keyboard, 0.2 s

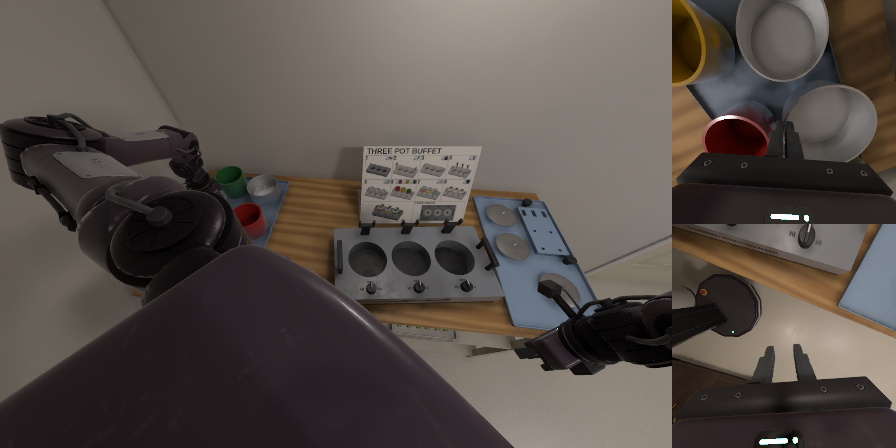R 410 545 52, 0 100 0, 94 0 35, 26. L -428 641 510, 1 100 0, -78 1 62, 3. Base. Head 47 55. Camera 761, 0 82 57, 100 0 0

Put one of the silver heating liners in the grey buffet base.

L> d2 r16 s1 x3
